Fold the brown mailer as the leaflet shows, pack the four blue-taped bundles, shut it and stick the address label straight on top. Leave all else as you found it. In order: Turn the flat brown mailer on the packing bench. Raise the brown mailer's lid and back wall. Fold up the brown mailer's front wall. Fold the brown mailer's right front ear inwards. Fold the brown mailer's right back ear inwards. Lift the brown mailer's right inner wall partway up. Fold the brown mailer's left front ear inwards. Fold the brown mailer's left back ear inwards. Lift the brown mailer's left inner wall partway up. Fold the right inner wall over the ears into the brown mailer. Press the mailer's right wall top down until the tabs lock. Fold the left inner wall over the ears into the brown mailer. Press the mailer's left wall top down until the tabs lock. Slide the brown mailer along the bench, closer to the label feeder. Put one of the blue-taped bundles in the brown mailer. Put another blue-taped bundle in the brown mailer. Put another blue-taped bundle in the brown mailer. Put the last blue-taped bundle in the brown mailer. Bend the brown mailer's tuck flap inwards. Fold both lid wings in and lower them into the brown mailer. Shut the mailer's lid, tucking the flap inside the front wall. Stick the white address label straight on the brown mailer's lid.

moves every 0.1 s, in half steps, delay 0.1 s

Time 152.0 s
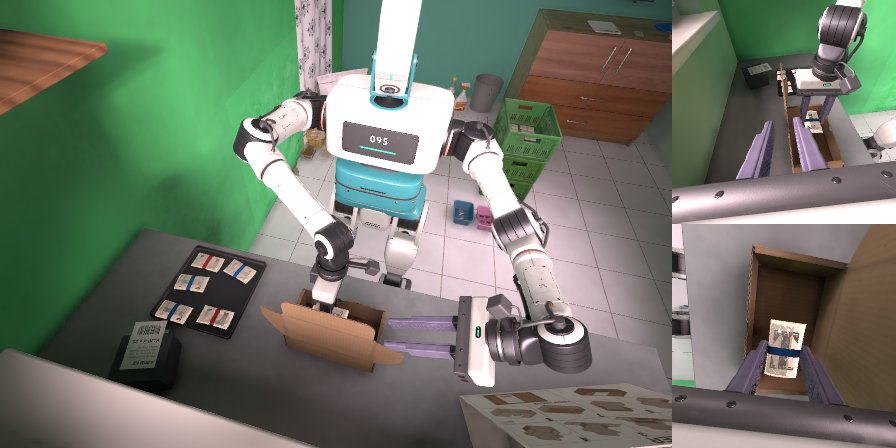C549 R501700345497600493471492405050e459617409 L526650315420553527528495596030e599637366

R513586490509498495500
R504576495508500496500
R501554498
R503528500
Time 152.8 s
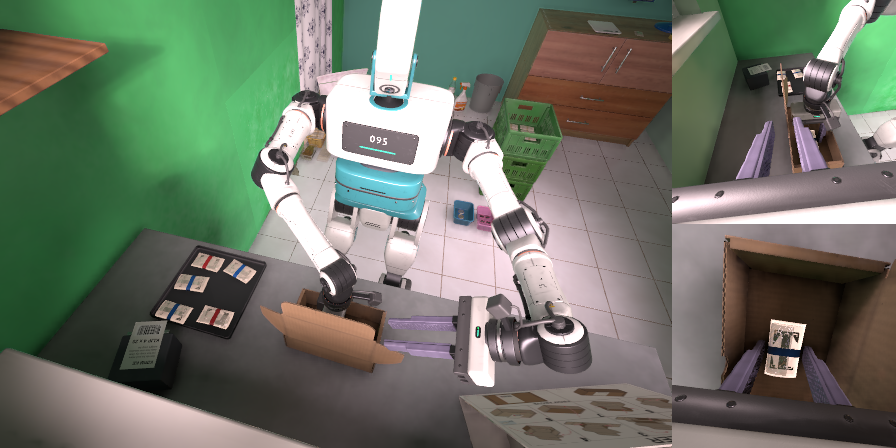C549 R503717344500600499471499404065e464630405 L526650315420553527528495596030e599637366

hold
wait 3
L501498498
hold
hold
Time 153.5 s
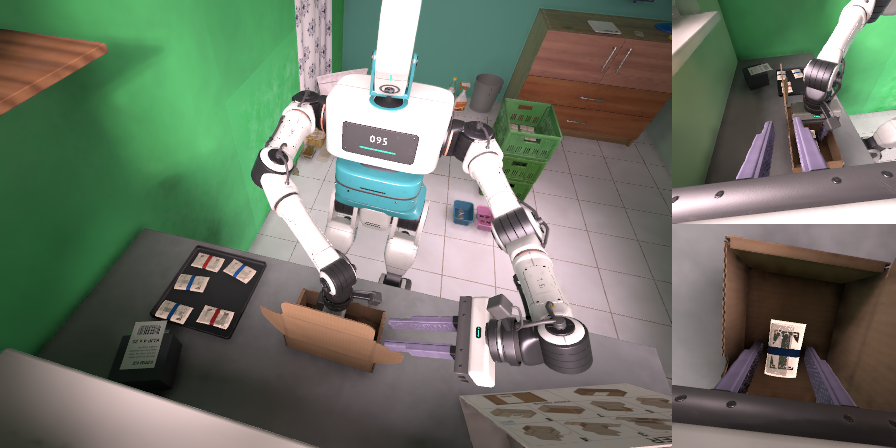C549 R503717344500600499471499404065e464630405 L526650315419553527528495596030e598637366

hold
R496472502496500502500
R490442503493500502500
R479422507490500503500e467434520 L499498502
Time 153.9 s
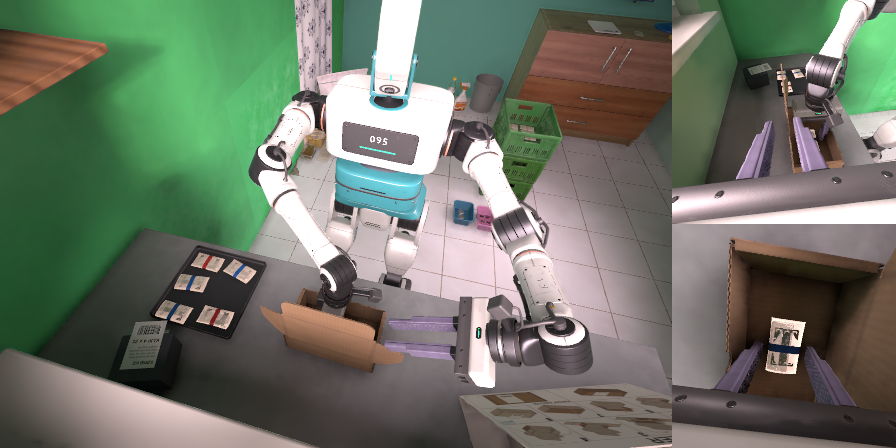C549 R502711344499600496471495404065e461625407 L526650315420553527528495596030e598637366

R469418514490500503500
R454424520493500502500
R440440524497502500500
R426462526500506500500
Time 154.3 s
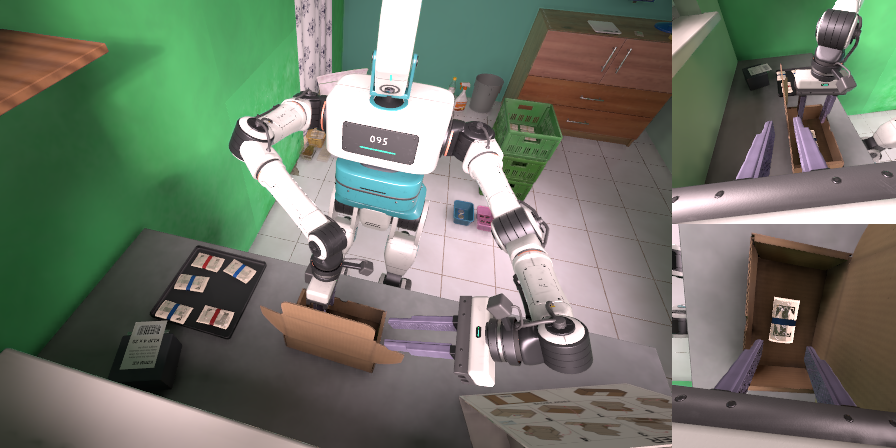C549 R492695348497599490471489405065e450612414 L526650315419553527528495596030e598637366

R416482528503508500497
R408498532504508498500
R401504534506508499500
R400508536506508499500
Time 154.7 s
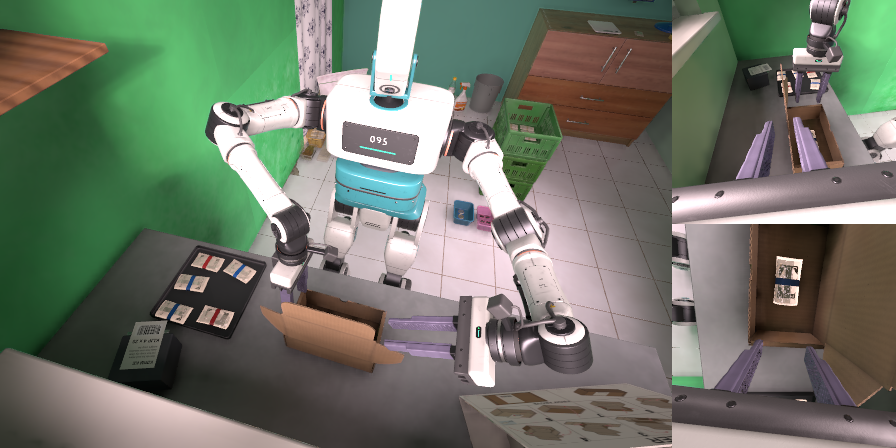C549 R472693355498600492465491407062e435611423 L526650315419553527528495596030e598637366

R405510537506510499500e446502546
R410516543506510499500e449504549
R416520551504508498500e448508553
R424526560504508498500e450510557
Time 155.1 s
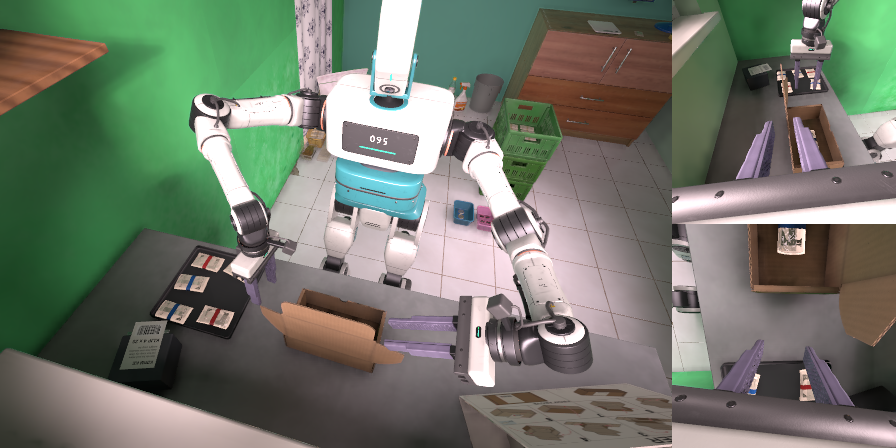C549 R452696364499600495459495409062e423612435 L526650315419553527528495596030e598637366

R432528566506508499500 L500500500
R437534573506508499500
R441538578504508498500
R442538579504506498500
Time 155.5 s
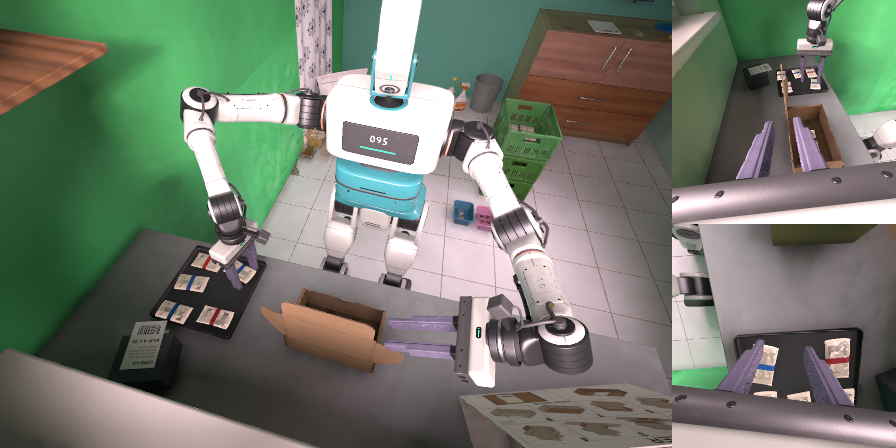C549 R438704380500600498453498412062e412616449 L526650315419553527528495596030e598637366

R447536573506506499500e464538568
R470522545
R490508515502502501500
hold
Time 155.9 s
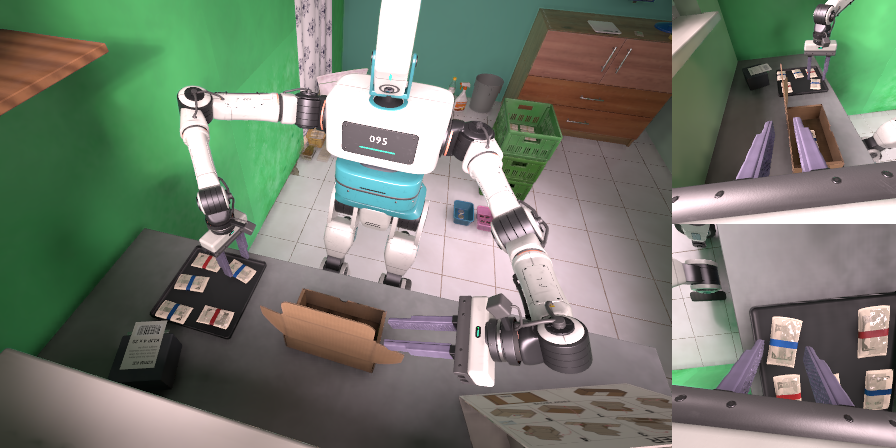C549 R430709391500600500450500413062e407621459 L526650315420553527528495596030e598636366

hold
R501518498
R502536497
R500538497
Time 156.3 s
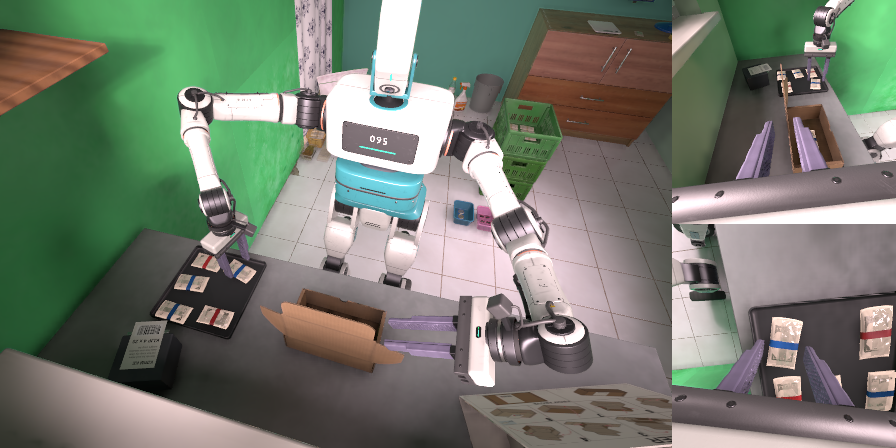C549 R431712390500600500450500413062e407622458 L526650315420553527528495596030e598637366

R500528497
R501516498
R502510501
R500504500
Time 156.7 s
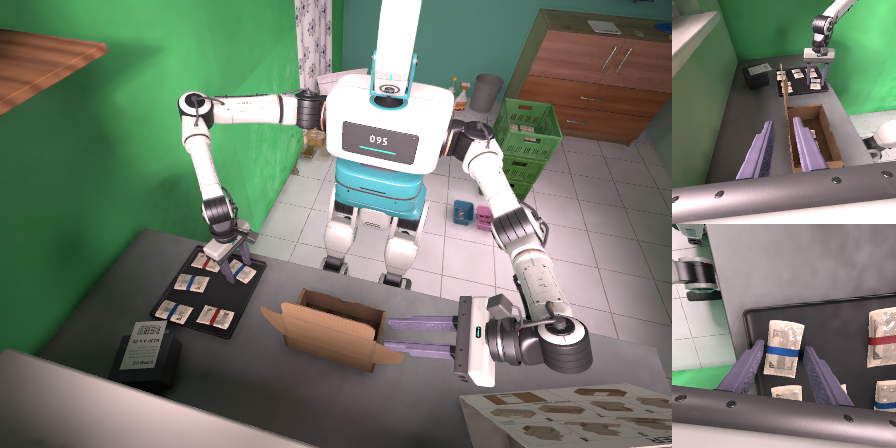C549 R431717390500600500450500413062e407624457 L526650315420553527528495596030e598637366

hold
R500498500500500500497
hold
R500500500
hold
R500500500500500500497
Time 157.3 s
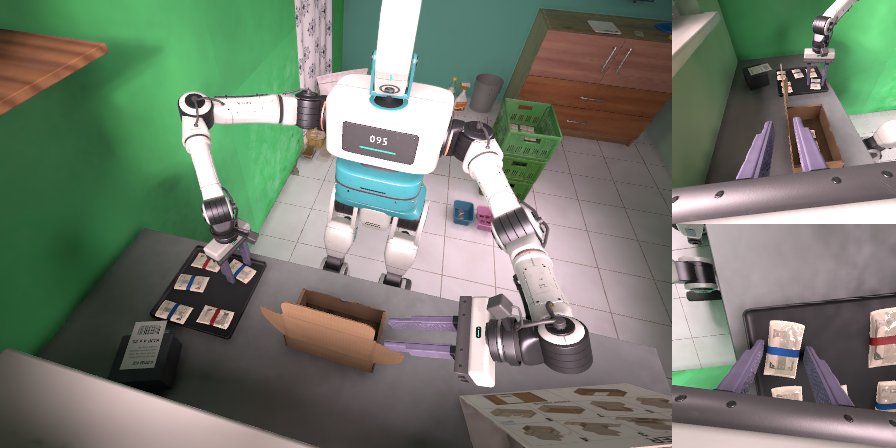C549 R431717390500600500450500413059e407624457 L526650315420553527528495596030e598637366

R500500500500500500497
R500500500500500500497
R500500500500500500497
R500500500500500500497
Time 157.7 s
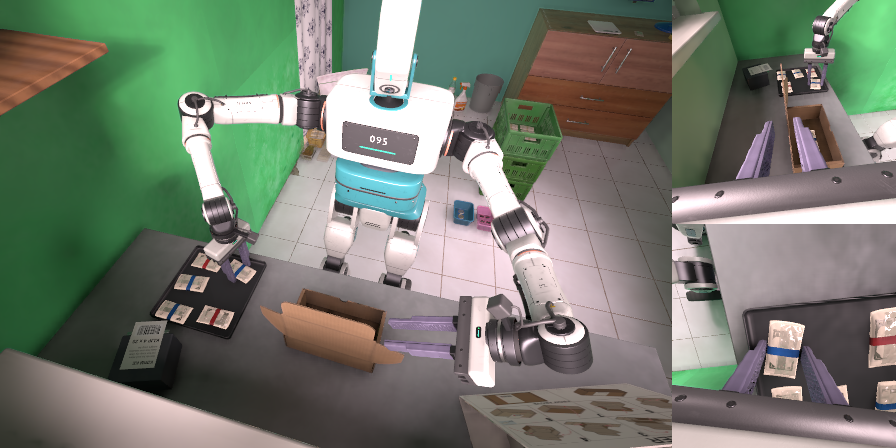C549 R431717390500600500450500413053e407624457 L526650315420553527528495596030e598637366

R500500500500500500497
R500500500500500500497
hold
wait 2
R502472497
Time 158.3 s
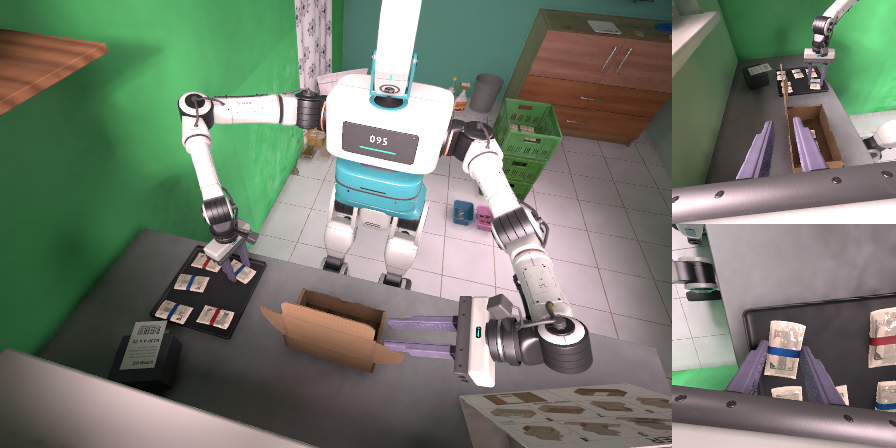C549 R431717390500600500450500413050e407624457 L526650315420553527528495596030e598637366

R506446492500498500500
R520442475497496500500
R535450456496492502500e520472462
R546456439496490502500e528468448
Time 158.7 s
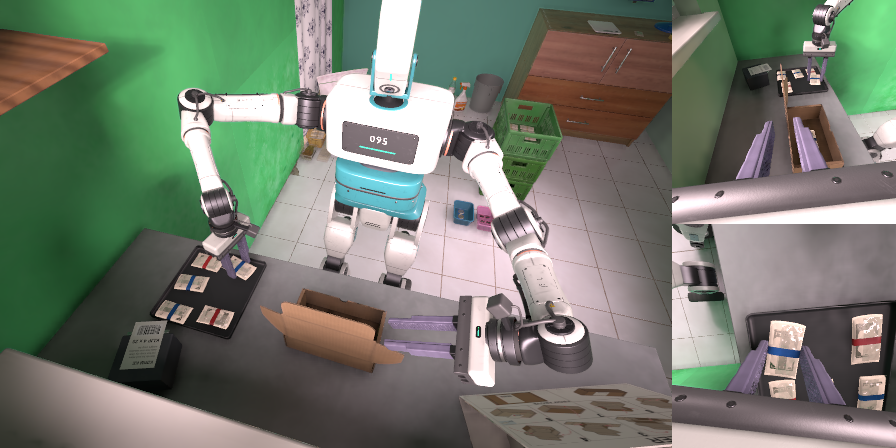C549 R435706385499600499453499412050e409619454 L526650315420553527528495596030e598636366

R551460429493490502500
R556462427493488502500
R557464428495488503500
R562468434496490502500
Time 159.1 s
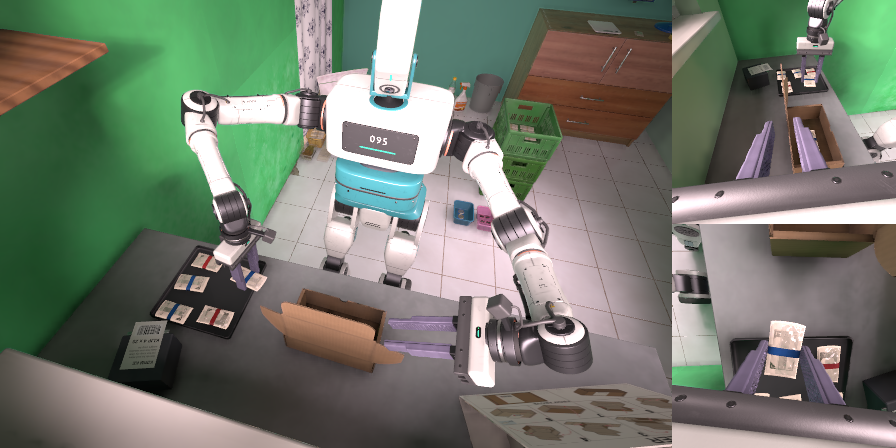C549 R447697369498600494461494408050e418615440 L526650315420553527528495596030e598637366

R569474442494492501500
R578484452494492501500
R587492461496494502500
R591496465497496500500e557490451
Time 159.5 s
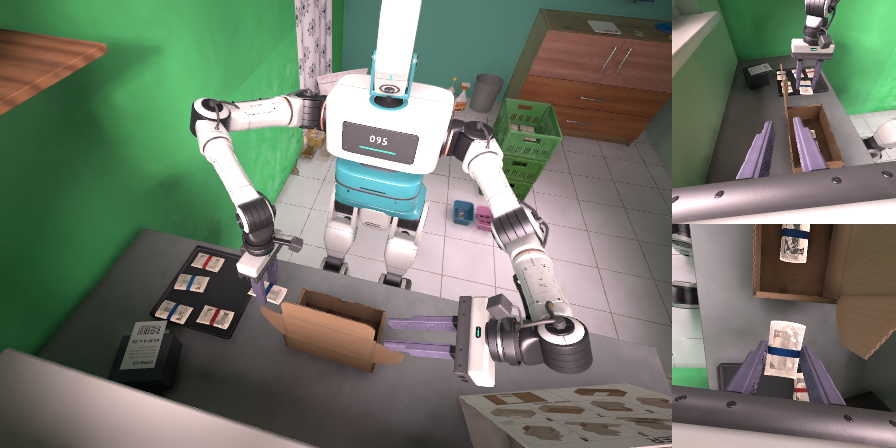C549 R464693358497600492466491406050e429613427 L526650315420553527528495596030e598636366

R593498466497496500500
R592498468497496500500
R593500469497496500500
R590500470497496500500
